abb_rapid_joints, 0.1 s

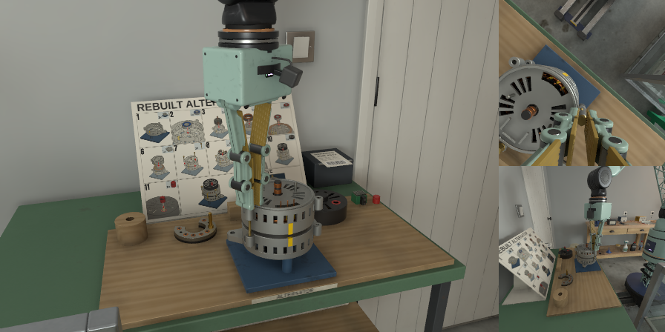R joints -22 45 85 1 50 168, 846 336 182, 0 1 -100, -55 84 1, 10. Torso joints 147. Camera 245 492 470, 90 -23 -36, -26 -97 -2
MoveAbsJ [-22.1,44.8,84.8,0.8,50.1,168.5], vmax, fine, tool0;
g_MoveTo 10.5;
Set_torso [147.5];

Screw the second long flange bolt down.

MoveAbsJ [-22.2,44.7,84.9,0.7,50.1,168.6], vmax, fine, tool0;
g_MoveTo 25.8;
